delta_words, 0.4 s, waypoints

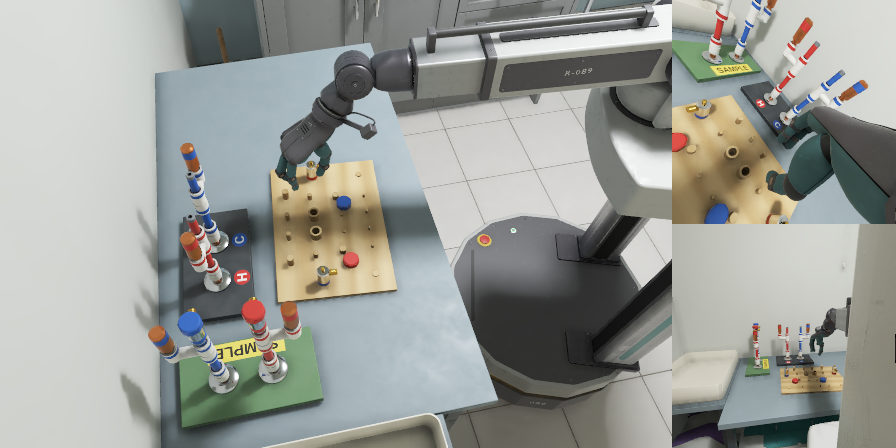R -72 837 663, 0 100 0, -89 0 -46, 43, tips 15 18 122, 24 76 123, 6 76 123, -8 31 78, -18 32 70. Base. Camera 1803, -1 84 55, 100 2 0

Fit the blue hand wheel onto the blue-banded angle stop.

R right 70 down 81 away 26 cw 5 tipright 1 open 1t500500500i500501501m500500500r500499499l500500501
